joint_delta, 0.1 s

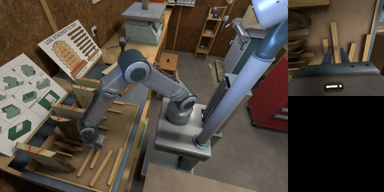R joints -35 40 0 105 1 36 -56, 473 288 66, -1 0 -100, -100 0 1, 28. Torso joints 599. Base. Camera 160 547 844, 14 -67 -73, -97 -23 2

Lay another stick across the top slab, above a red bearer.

R500517501496499488501500 B500500500
